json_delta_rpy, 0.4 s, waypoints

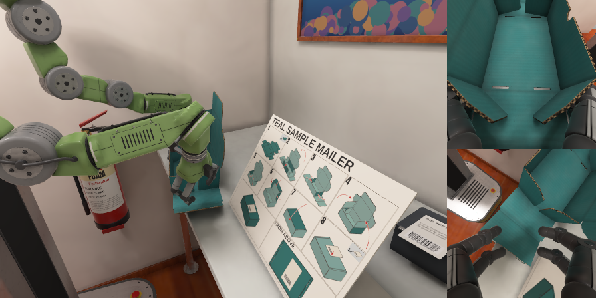R 439 -82 83, -1 41 -91, 79 56 24, 57, tips 18 -39 141, 18 34 134, -18 34 133, -18 -34 134. L 472 260 18, -6 -68 -73, -100 9 0, 126, tips 19 88 138, 18 -93 135, -18 -87 139, -18 85 140. Base. Camera 375 -710 490, 22 88 -42, 96 -27 -7

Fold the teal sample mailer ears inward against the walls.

{"right": {"position": {"x": -2.2, "y": -6.7, "z": -3.5}, "rotation": {"roll": -3.8, "pitch": -5.7, "yaw": 15.8}, "grip": 0.39, "thumb": {"thumb_x": 0.0, "thumb_y": 6.1, "thumb_z": -7.9}, "index": {"index_x": 0.0, "index_y": -2.7, "index_z": -3.1}, "middle": {"middle_x": 0.0, "middle_y": -2.8, "middle_z": -1.6}, "ring": {"ring_x": 0.0, "ring_y": 3.3, "ring_z": -3.3}}, "left": {"position": {"x": -1.2, "y": -0.6, "z": -2.7}, "rotation": {"roll": -0.2, "pitch": -0.4, "yaw": 0.0}, "thumb": {"thumb_x": -0.3, "thumb_y": -1.9, "thumb_z": 0.9}, "index": {"index_x": 0.0, "index_y": 2.6, "index_z": 1.8}, "middle": {"middle_x": 0.0, "middle_y": 1.0, "middle_z": 0.0}, "ring": {"ring_x": 0.0, "ring_y": -2.2, "ring_z": 1.1}}, "base": {"forward": -0.1, "left": 0.0, "turn_left": 0.0}}
